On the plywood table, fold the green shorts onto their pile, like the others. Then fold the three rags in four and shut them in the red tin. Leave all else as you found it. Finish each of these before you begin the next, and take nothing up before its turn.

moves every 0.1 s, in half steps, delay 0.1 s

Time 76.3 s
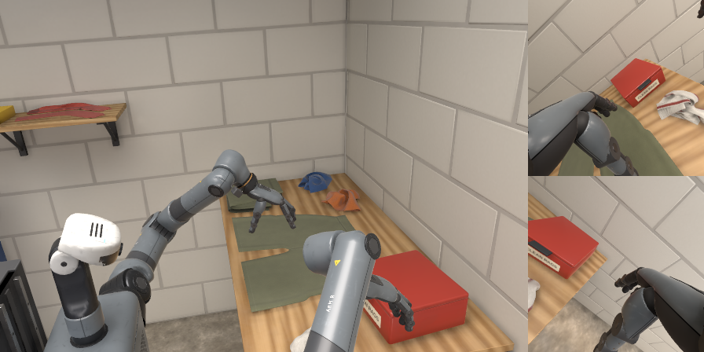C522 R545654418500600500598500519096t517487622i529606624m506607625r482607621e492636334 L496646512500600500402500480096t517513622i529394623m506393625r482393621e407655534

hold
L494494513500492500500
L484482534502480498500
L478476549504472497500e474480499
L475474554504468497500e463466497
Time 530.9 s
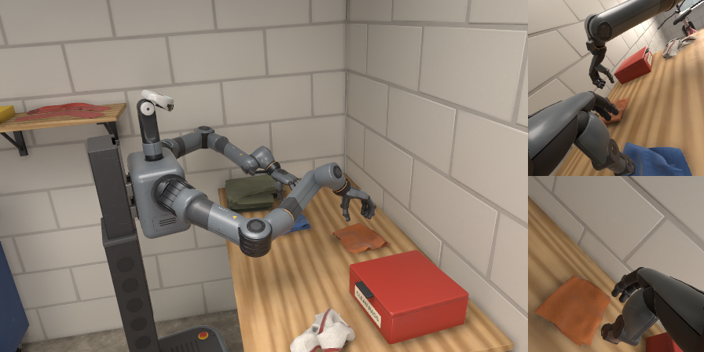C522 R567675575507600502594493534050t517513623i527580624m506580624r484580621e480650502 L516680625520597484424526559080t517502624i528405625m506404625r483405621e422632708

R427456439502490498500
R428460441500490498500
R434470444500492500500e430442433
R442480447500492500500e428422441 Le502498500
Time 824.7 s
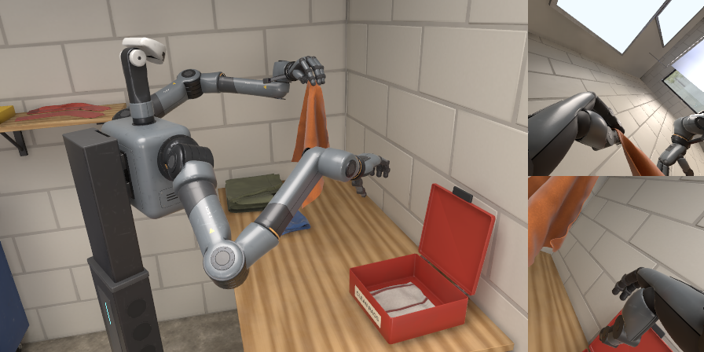C522 R566620518534587537558450565061t517508624i527585625m506585625r484585621e469632444 L536555574540553425475585547000t512459624i524452623m506450626r487452621e427560639

hold
hold
hold
hold
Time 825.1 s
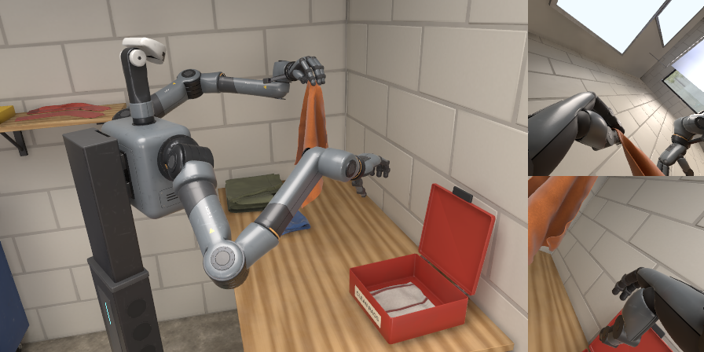C522 R566620518534587537558450565061t517508624i527585625m506585625r484585621e469632444 L536555574540553425475585547000t512459624i524452623m506450626r487452621e427560639

hold
hold
hold
hold
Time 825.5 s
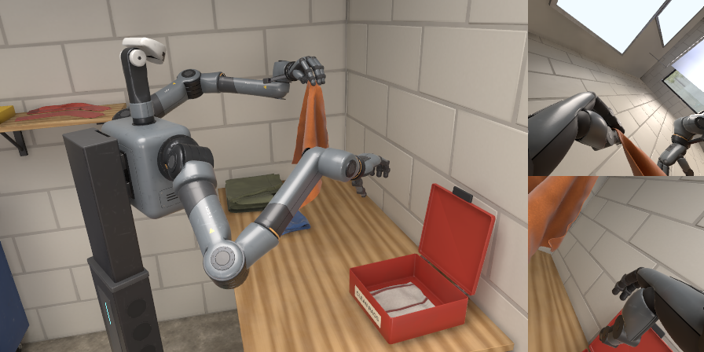C522 R566620518534587537558450565061t517508624i527585625m506585625r484585621e469632444 L536555574540553425475585547000t512459624i524452623m506450626r487452621e427560639

hold
hold
hold
hold
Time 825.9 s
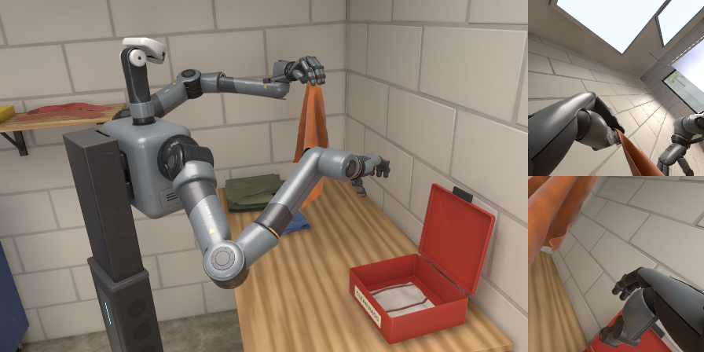C522 R566620518534587537558450565061t517508624i527585625m506585625r484585621e469632444 L536555574540553425475585547000t512459624i524452623m506450626r487452621e427560639

hold
hold
hold
hold
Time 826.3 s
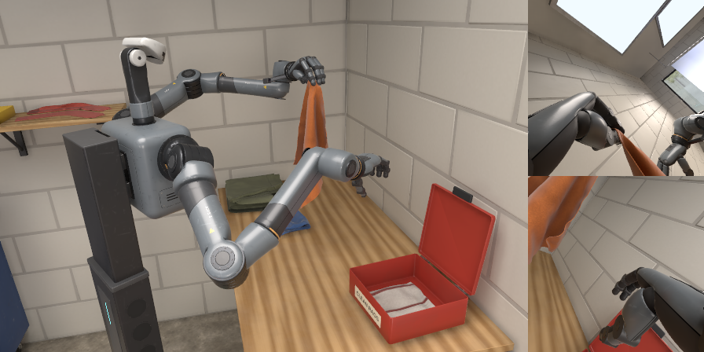C522 R566620518534587537558450565061t517508624i527585625m506585625r484585621e469632444 L536555574540553425475585547000t512459624i524452623m506450626r487452621e427560639

hold
hold
hold
hold
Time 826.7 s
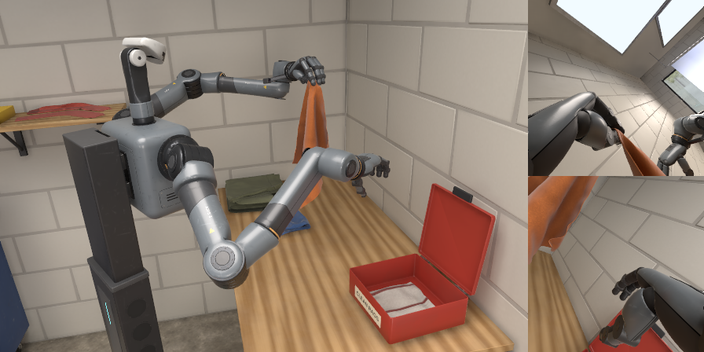C522 R566620518534587537558450565061t517508624i527585625m506585625r484585621e469632444 L536555574540553425475585547000t512459624i524452623m506450626r487452621e427560639

hold
hold
hold
hold
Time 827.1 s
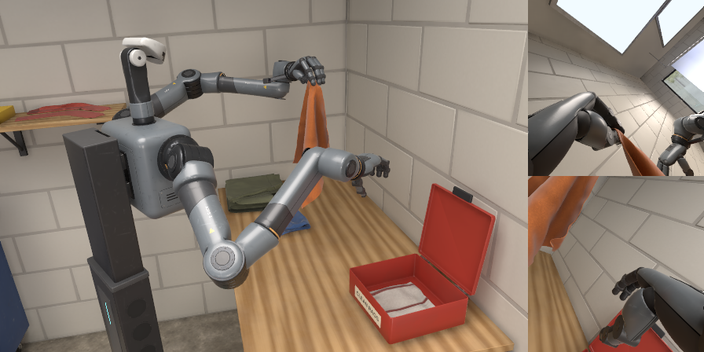C522 R566620518534587537558450565061t517508624i527585625m506585625r484585621e469632444 L536555574540553425475585547000t512459624i524452623m506450626r487452621e427560639

hold
hold
hold
hold
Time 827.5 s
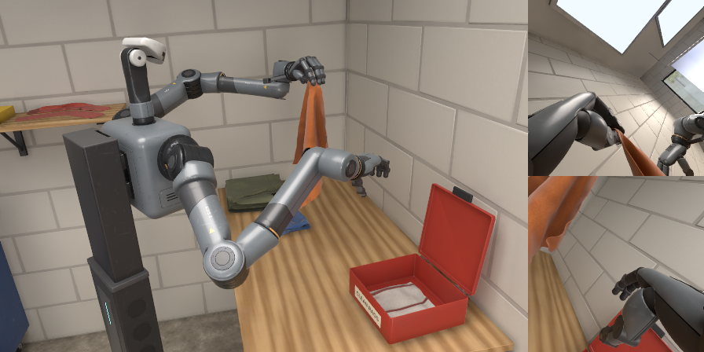C522 R566620518534587537558450565061t517508624i527585625m506585625r484585621e469632444 L536555574540553425475585547000t512459624i524452623m506450626r487452621e427560639

hold
hold
hold
hold
hold
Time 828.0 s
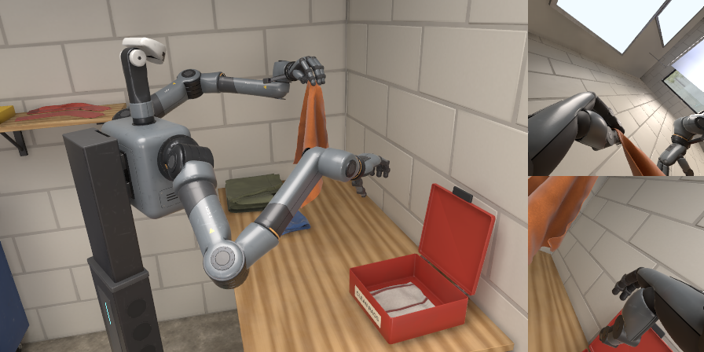C522 R566620518534587537558450565061t517508624i527585625m506585625r484585621e469632444 L536555574540553425475585547000t512459624i524452623m506450626r487452621e427560639

hold
hold
hold
hold
hold
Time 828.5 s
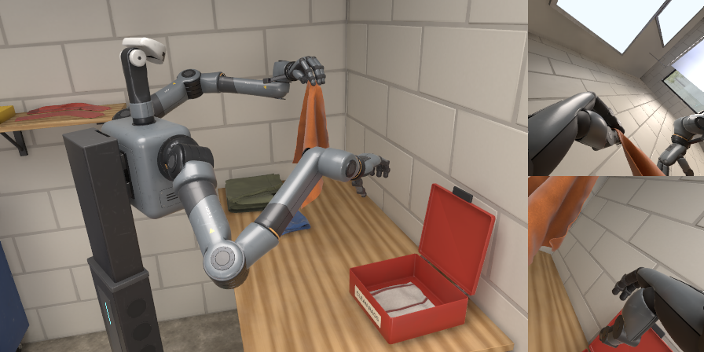C522 R566620518534587537558450565061t517508624i527585625m506585625r484585621e469632444 L536555574540553425475585547000t512459624i524452623m506450626r487452621e427560639

hold
hold
hold
hold
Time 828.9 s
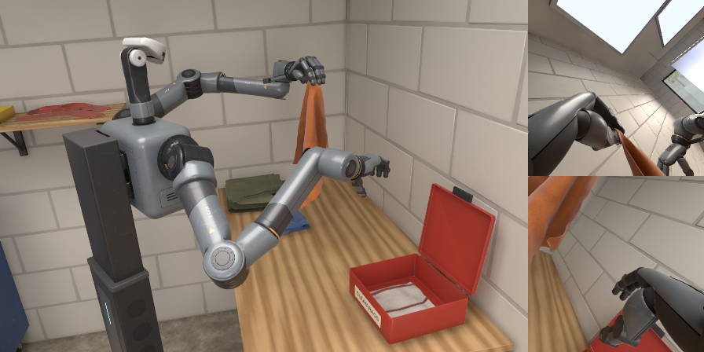C522 R566620518534587537558450565061t517508624i527585625m506585625r484585621e469632444 L536555574540553425475585547000t512459624i524452623m506450626r487452621e427560639

hold
hold
hold
hold
hold
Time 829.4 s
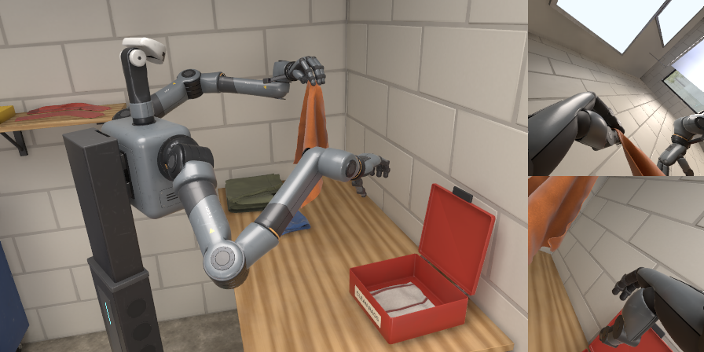C522 R566620518534587537558450565061t517508624i527585625m506585625r484585621e469632444 L536555574540553425475585547000t512459624i524452623m506450626r487452621e427560639

hold
hold
hold
hold
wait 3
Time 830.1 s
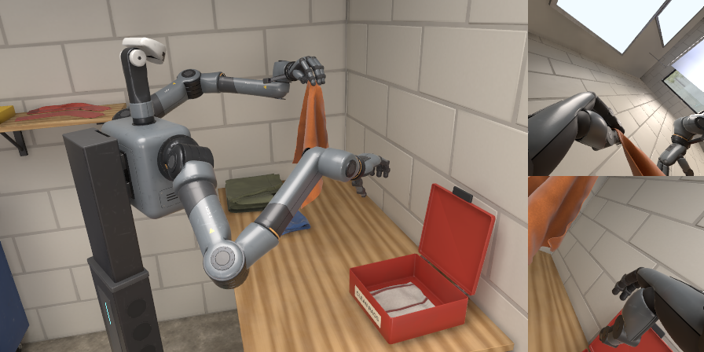C522 R566620518534587537558450565061t517508624i527585625m506585625r484585621e469632444 L536555574540553425475585547000t512459624i524452623m506450626r487452621e427560639

hold
hold
hold
hold
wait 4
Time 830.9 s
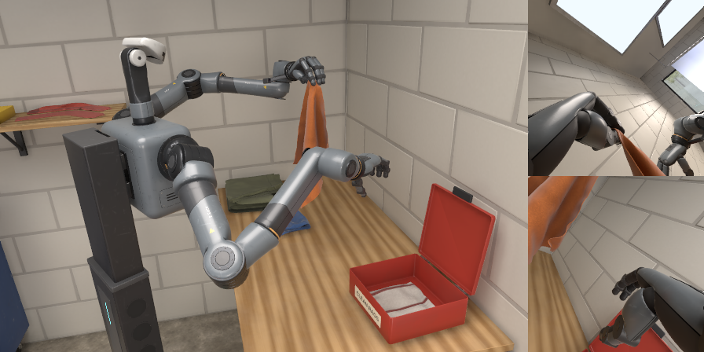C522 R566620518534587537558450565061t517508624i527585625m506585625r484585621e469632444 L536555574540553425475585547000t512459624i524452623m506450626r487452621e427560639

hold
hold
hold
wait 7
L502500500500498500500
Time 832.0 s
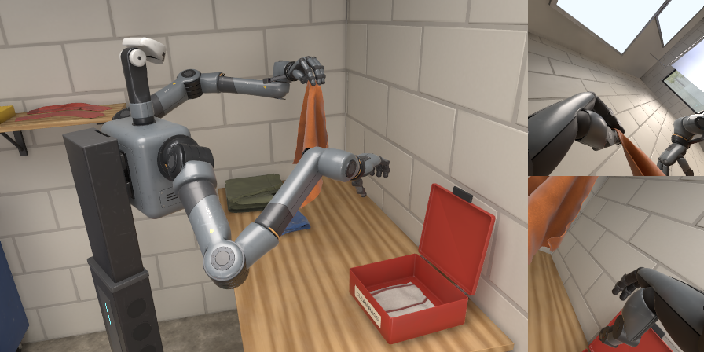C522 R566620518534587537558450565061t517508624i527585625m506585625r484585621e469632444 L536555574540553425475585547000t512459624i524452623m506450626r487452621e427560639

L509502495502494502500
L521506491504488501500
L532512486504480503500
L542514484504474503500e508516499
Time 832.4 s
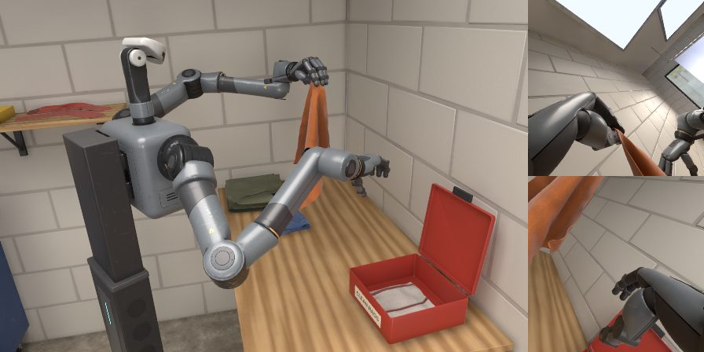C522 R566620518534587537558450565061t517508624i527585625m506585625r484585621e469632444 L540557573545555430470584546000t512459624i524451623m506450626r487452621e428560638

L548516483507468505500e514518496
L553518487507462505500e515516494
L553518489507458507500e515518492
L550516493507454507500e515518492
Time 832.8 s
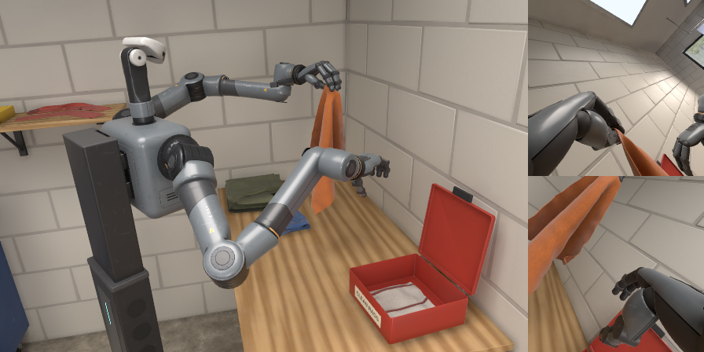C522 R566620518534587537558450565061t517508624i527585625m506585625r484585621e469632444 L552561570559560447455580540000t513459624i524451623m506450626r487452621e432564636

L546512500507454507500
R498500502 L539508505507452509500t510459476e515492480
L532504510505452509500e511476476
L524496511503458508500e507466475
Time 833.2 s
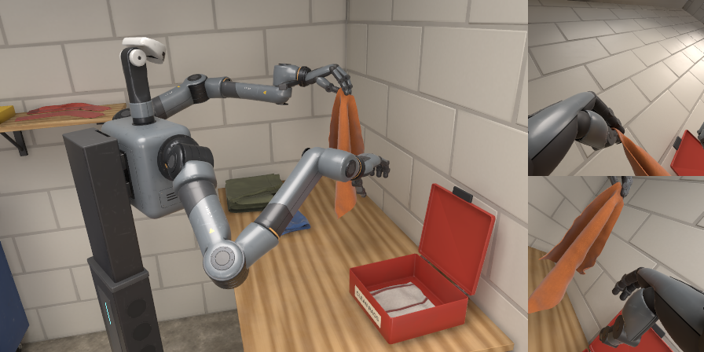C522 R566620519534587537558450565061t517508624i527585625m506585625r484585621e469632444 L561563572569566472438575525000t513458624i524451624m506450626r487452621e435563632

L515496508503466508500e505466475
L509496507503476506500e503472479
L503498504503486504500e500482488
L501500504
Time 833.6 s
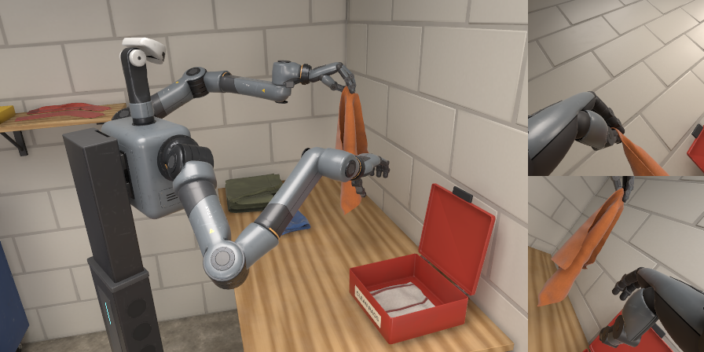C522 R566620518534587537558450565061t517508624i527585625m506585625r484585621e469632444 L563562574570570486432572514000t513458624i524451624m506450626r487452621e435557628

L500500502500498500500
hold
hold
R500500498 L500500498
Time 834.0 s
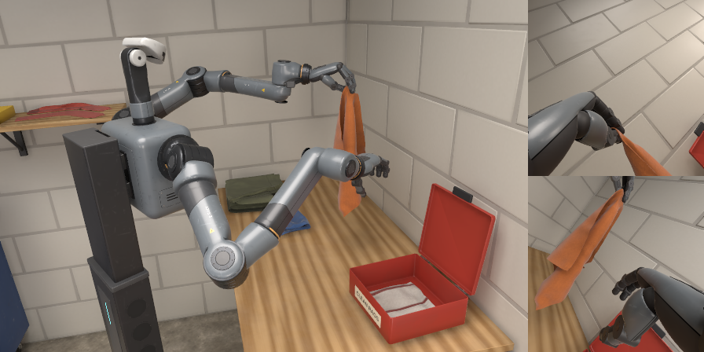C522 R566620519534587537558450565061t517508624i527585625m506585625r484585621e469632445 L564563574571570487432572513000t513458624i524451624m506450626r487452621e435557628

hold
hold
hold
hold
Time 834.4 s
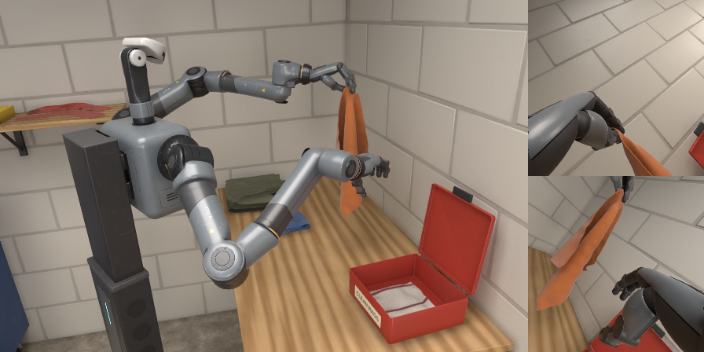C522 R566620518534587537558450565061t517508624i527585625m506585625r484585621e469632444 L564563574571570487432572513000t513458624i524451624m506450626r487452621e435557628

hold
hold
hold
hold
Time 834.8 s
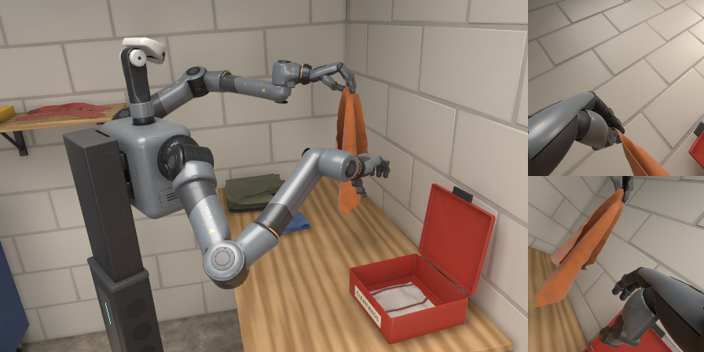C522 R566620518534587537558450565061t517508624i527585625m506585625r484585621e469632444 L564563574571570487432572513000t513458624i524451624m506450626r487452621e435557628

hold
hold
hold
hold
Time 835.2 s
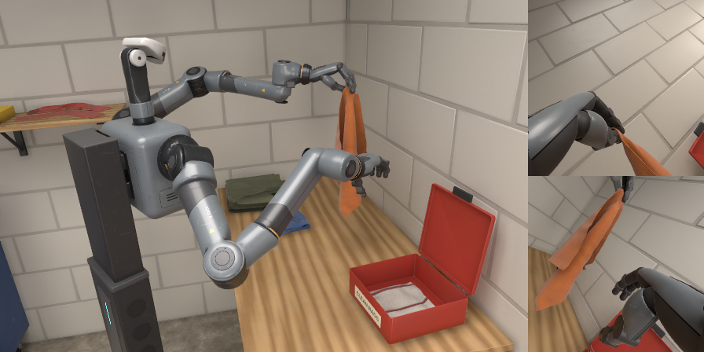C522 R566620518534587537558450565061t517508624i527585625m506585625r484585621e469632444 L564563574571570486432572513000t513458624i524451624m506450626r487452621e435557628

hold
hold
hold
hold
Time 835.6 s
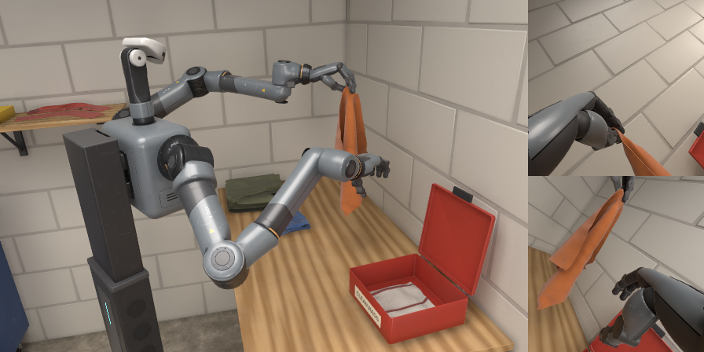C522 R566620518534587537558450565061t517508624i527585625m506585625r484585621e469632444 L564563574571570487432572513000t513458624i524451624m506450626r487452621e435557628

hold
hold
hold
hold
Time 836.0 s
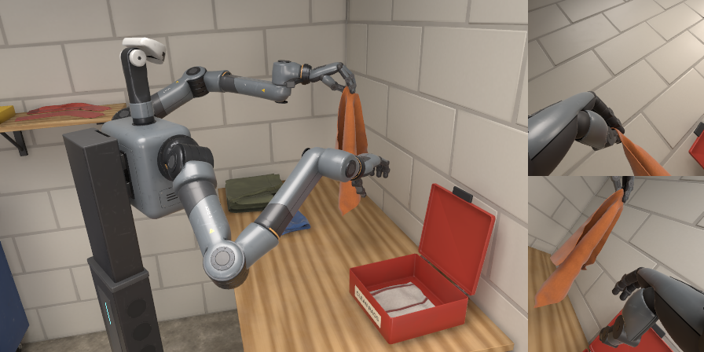C522 R566620518534587537558450565061t517508624i527585625m506585625r484585621e469632444 L564563574571570487432572513000t513458624i524451624m506450626r487452621e435557628

hold
hold
hold
hold
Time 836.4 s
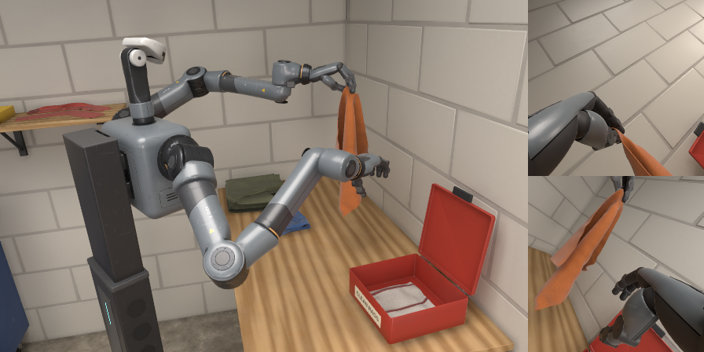C522 R566620518534587537558450565061t517508624i527585625m506585625r484585621e469632444 L564563574571570487432572513000t513458624i524451624m506450626r487452621e435557628

hold
hold
hold
hold
